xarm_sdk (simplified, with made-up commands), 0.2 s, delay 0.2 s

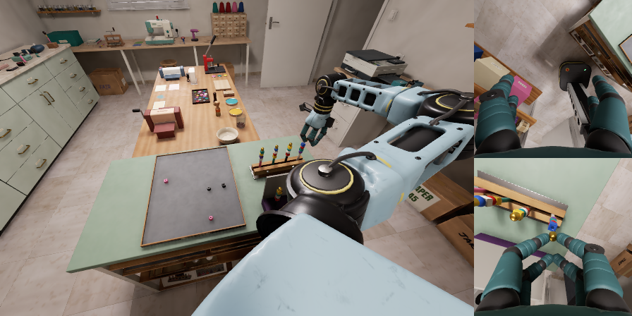R 163 -669 174, -3 1 -100, -36 -93 0, 7, tips 18 -12 131, 19 12 131, -19 6 130, -19 -6 130. L 402 318 359, 0 0 -100, 0 -100 0, 112, tips 19 66 131, 19 -66 131, -19 -66 131, -19 66 131. Base. Head -54 46. Camera 98 -67 618, 40 -57 -72, -81 -58 0
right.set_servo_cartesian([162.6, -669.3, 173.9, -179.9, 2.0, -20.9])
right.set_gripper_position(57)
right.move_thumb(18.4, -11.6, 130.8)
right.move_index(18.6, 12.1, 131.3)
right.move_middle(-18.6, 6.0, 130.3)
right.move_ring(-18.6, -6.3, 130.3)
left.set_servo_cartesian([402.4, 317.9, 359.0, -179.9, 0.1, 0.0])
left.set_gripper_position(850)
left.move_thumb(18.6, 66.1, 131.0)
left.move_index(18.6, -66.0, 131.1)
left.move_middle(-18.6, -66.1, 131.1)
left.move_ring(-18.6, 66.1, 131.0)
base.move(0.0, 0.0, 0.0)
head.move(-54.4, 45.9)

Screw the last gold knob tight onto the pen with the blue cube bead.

right.set_servo_cartesian([168.6, -670.7, 171.2, -179.9, 2.0, -20.9])
right.set_gripper_position(0)
right.move_thumb(18.4, -5.9, 128.5)
right.move_index(18.6, 2.2, 127.4)
right.move_middle(-18.6, 0.0, 127.5)
right.move_ring(-18.6, -0.3, 127.5)
left.set_servo_cartesian([402.2, 317.8, 359.1, -180.0, 0.1, 0.0])
